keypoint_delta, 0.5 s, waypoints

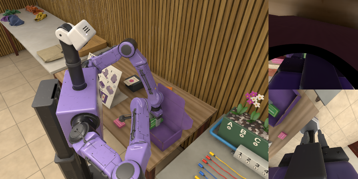R 8 810 621, 0 100 0, 14 0 -99, 32. L 101 989 880, -1 100 0, 62 0 -78, 55. Base. Camera 1043, -2 63 78, 100 3 0

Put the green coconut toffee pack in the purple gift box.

R500500500 L499538501510499487494500509 B500500500
